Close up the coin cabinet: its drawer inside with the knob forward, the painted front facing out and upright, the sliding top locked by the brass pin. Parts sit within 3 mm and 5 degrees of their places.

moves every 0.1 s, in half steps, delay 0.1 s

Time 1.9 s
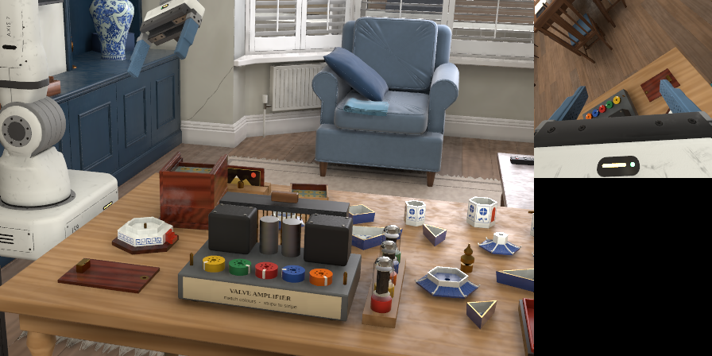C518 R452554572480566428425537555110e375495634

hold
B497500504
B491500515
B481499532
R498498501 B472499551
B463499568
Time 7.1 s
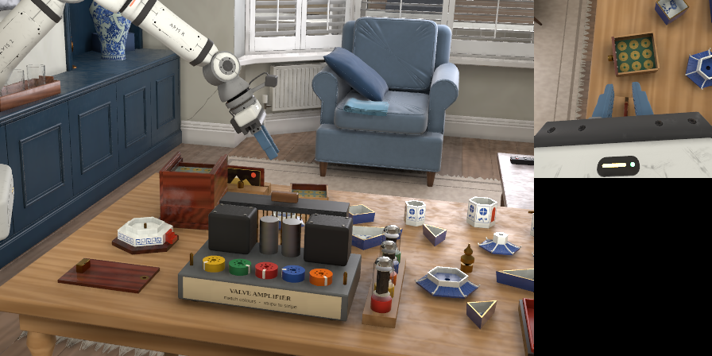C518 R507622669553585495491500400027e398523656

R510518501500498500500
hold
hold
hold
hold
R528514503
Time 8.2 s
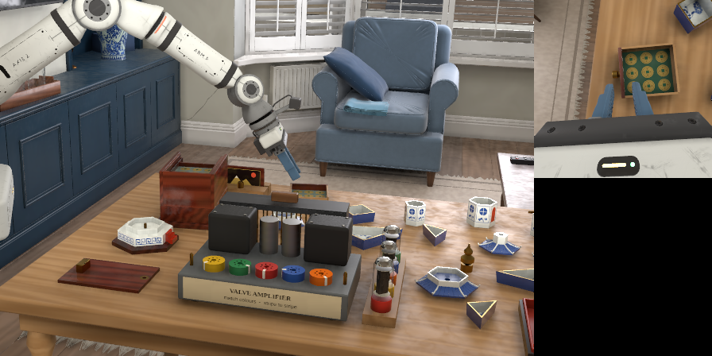C518 R521635671552585497492501400027e411537658

R511518499
hold
hold
hold
hold
R498500499500500500473
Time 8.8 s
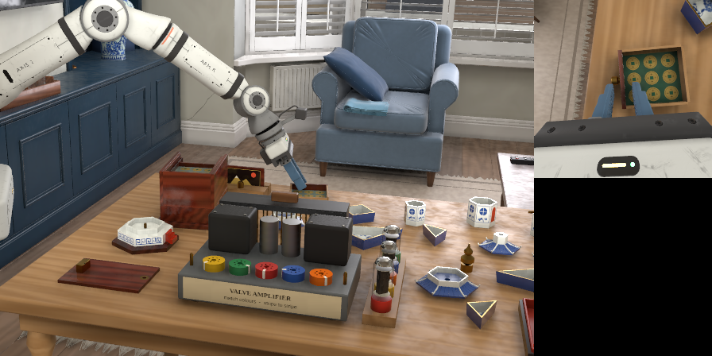C518 R523640671553585497493501400027e414542658

hold
hold
hold
hold
hold
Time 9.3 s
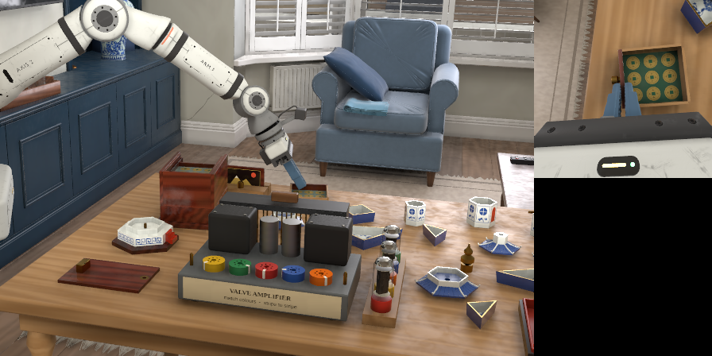C518 R523640671553585497493501400005e414541658

R500494500
R498476499
R496450501
R484424504
R470412511500502500500
R448416517
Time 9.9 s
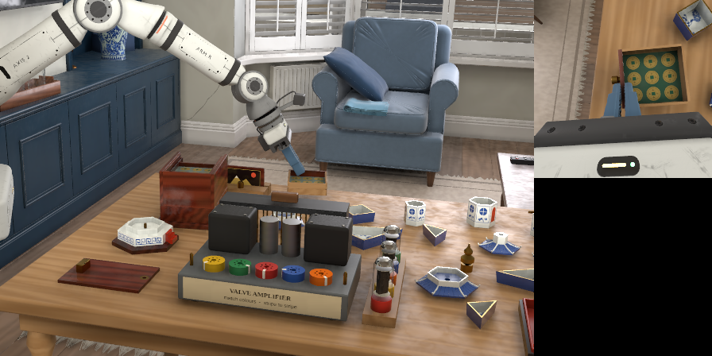C518 R521629672553585497492501400005e411537658

R428432522498504499500
R412458526
R403480528
R400494527500502500500
R398494524500504500500
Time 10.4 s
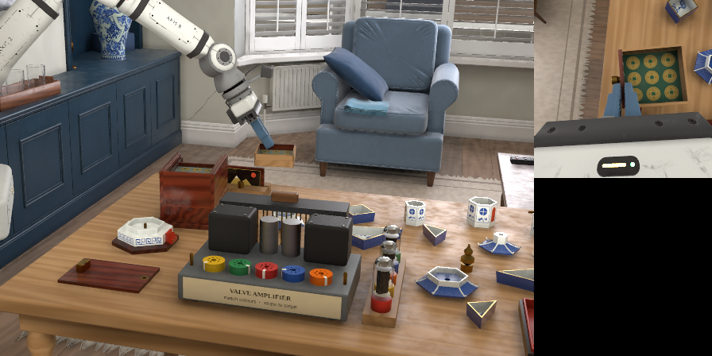C518 R501617677553585495490501400005e395520659

R396492524
R397490520500502500500
R402486517500502500500
R410486513
R427494503498502501500
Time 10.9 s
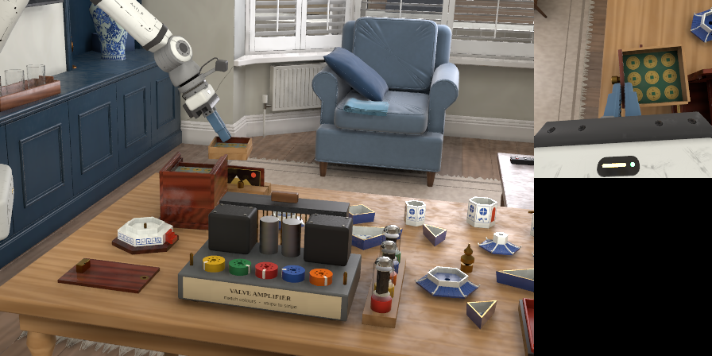C518 R476614682553584494488501401005e377508660

R444504493
R469514485
R485516486500500500500
R496512491
R499506496
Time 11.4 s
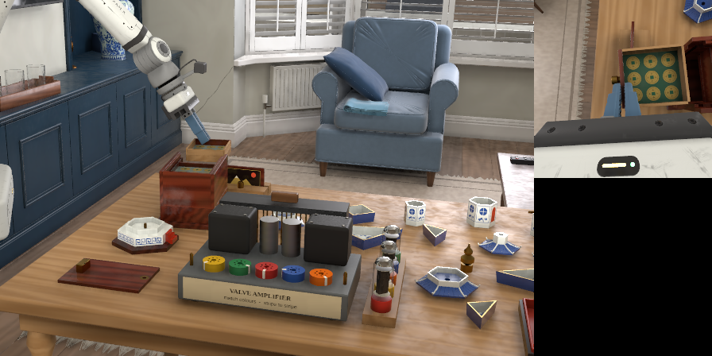C518 R466617680553585493487500401005e370504658

hold
hold
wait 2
R498500491500502500500
R496504482500504500500
R496508476
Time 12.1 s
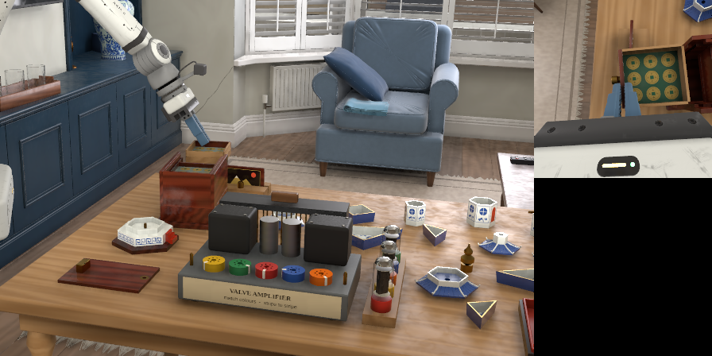C518 R466617679553585493487500401005e370505658

R496510476502500501500
R495514474
R495518474
R496524478
R498532485502502501500
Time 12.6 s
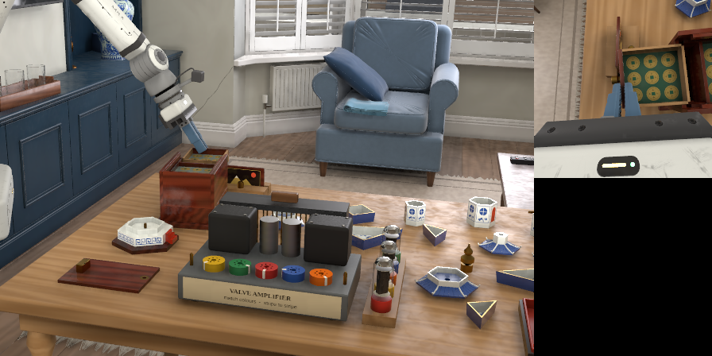C518 R465620673553585493486501401005e371505656

R498534491
R499534496501500498500
R498522493
R497508487
R496500478
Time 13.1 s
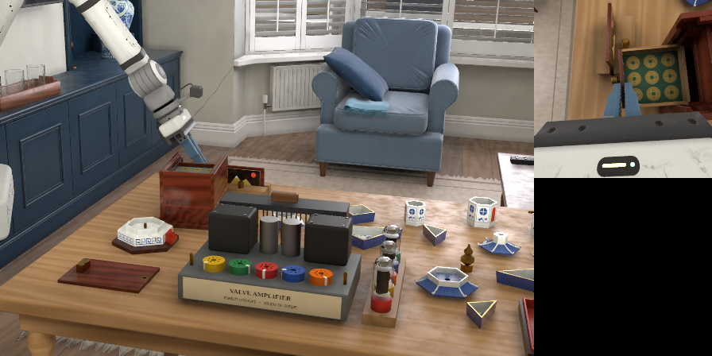C518 R464628671553585494485502401005e375507657

R495500472
R494500467498500501500
R494500467
R496500476
R497500487498502499500
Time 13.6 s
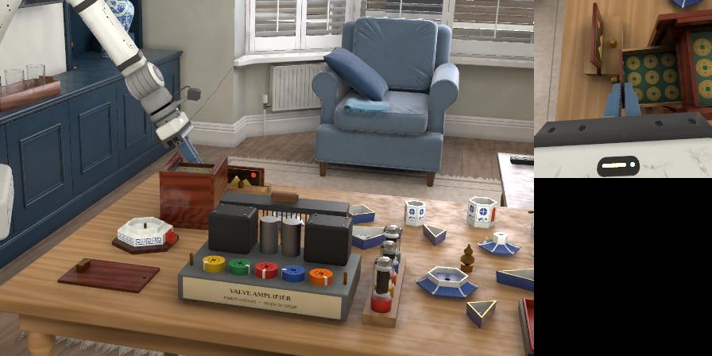C518 R463628664552585493486501401005e375506654

R499500496
hold
hold
R500498500500500500500
hold
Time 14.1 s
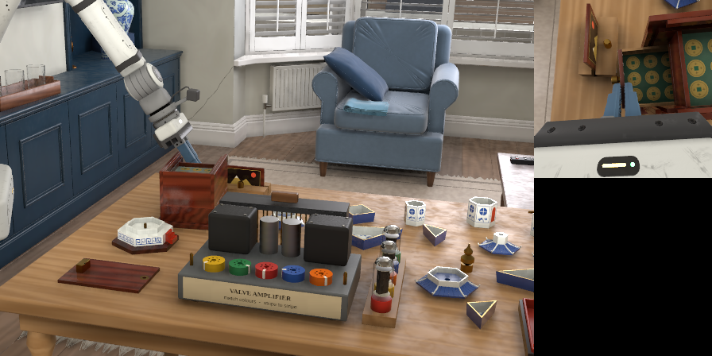C518 R463628662553585492485500401005e375506653

hold
hold
R500500500500500500511
hold
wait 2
R501490502
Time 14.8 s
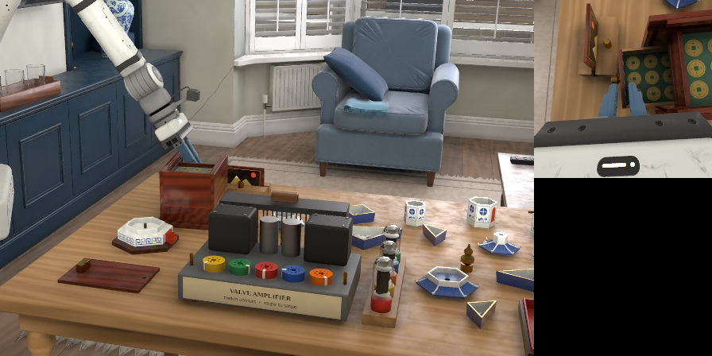C518 R463628662552585492486500401016e375506653

R507470506499500502500
R516458517501500504484
R530476535502500509500
R541506548503500511500
R530536535502500509500
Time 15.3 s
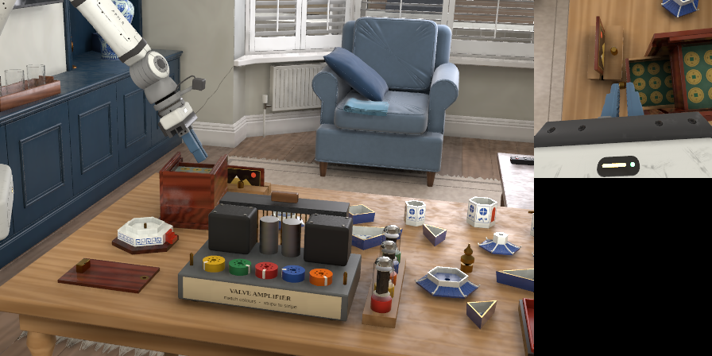C518 R466622666550586493485500401005e373505654

R511544511501500504500
R497530487
R495510472
R492500454
R488498443
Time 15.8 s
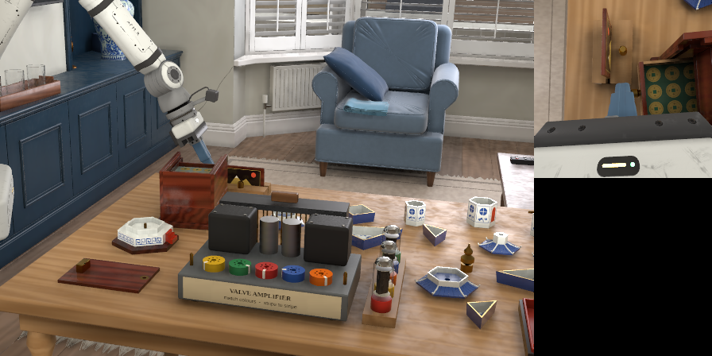C518 R470630668546588493485500401000e381509656

R489500439
R491500442
R492502452499500502500
R495500465
R496498476
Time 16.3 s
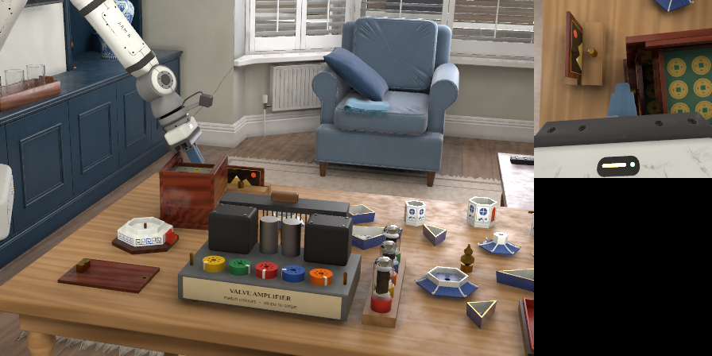C518 R467630654546589494486501401000e379508649

R496498482
hold
hold
R498496499
R488476507
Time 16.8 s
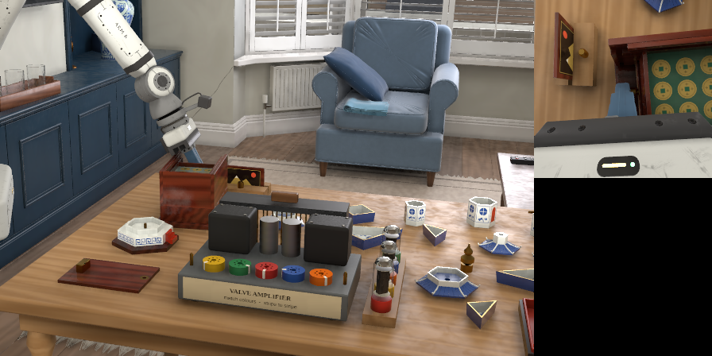C518 R467630651546589494486501401000e378507648

R478450519500500500527
R474428534501502498500
R485428548499504498500
R517452559499506496500
R552480568498508493500
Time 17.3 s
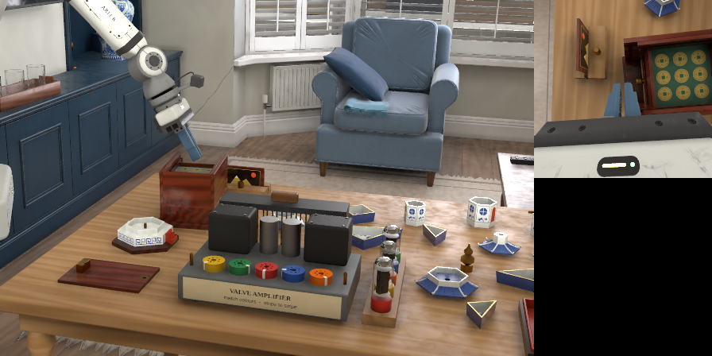C518 R463617657547588493484500401009e368503649

R569498568498510491500
R566502563498510491500
R553510543
R543522526499504496500
R530528512
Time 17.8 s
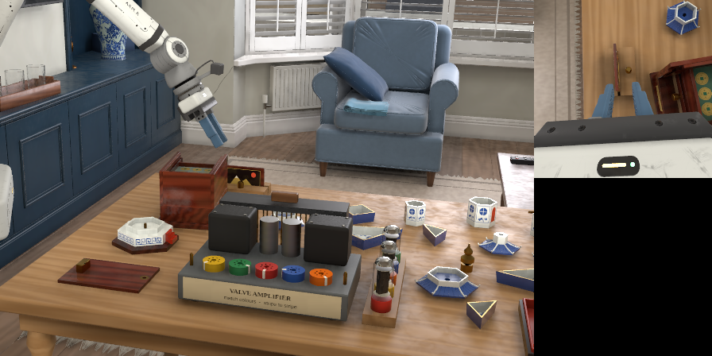C518 R477616672551585488477500403027e377508657

R517522505
R506512500
hold
hold
hold
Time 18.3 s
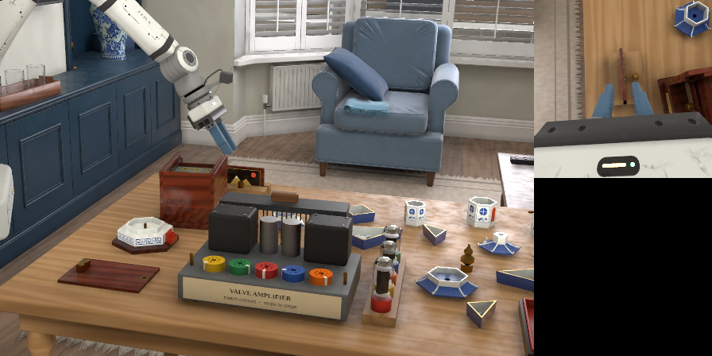C518 R481620674552585487476500403027e382511659

hold
R516516496
R531530492501502502500
R536540491
R529536493
R520530495
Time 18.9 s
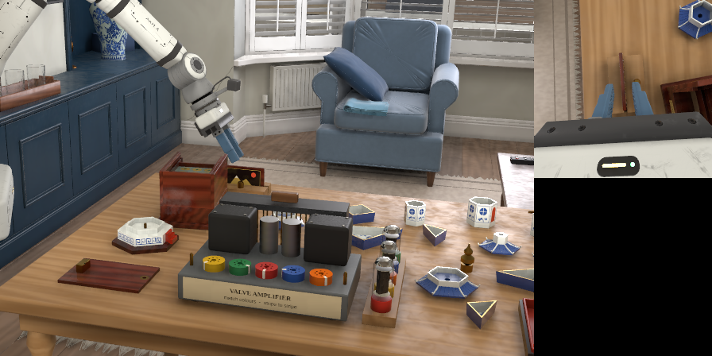C518 R486625672551585487475500403027e387515660

R514524495
R507512498
hold
hold
hold
